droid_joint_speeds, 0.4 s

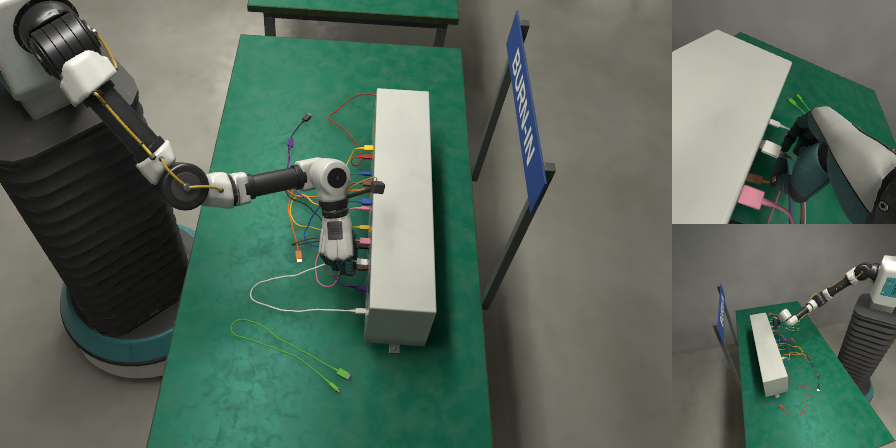R joints 8 44 67 4 -89 131, 315 -690 106, 20 -22 -95, -74 -68 0, 4, tips 18 30 107, 19 54 109, 7 44 74, -10 40 66, -21 39 60. Torso joints 439. Base. Camera -228 -1219 1344, 39 43 -82, 77 -64 3

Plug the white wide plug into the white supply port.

[0.00, 0.00, 0.00, 0.00, 0.00, 0.00, 1.00, 0.003, 0.050, -0.023, 0.006, -0.030, -0.024, 0.000, 0.000, -0.007, 0.000, 0.001, -0.006, 0.002, 0.001, -0.009, 0.000, 0.000, 0.000, 0.000]
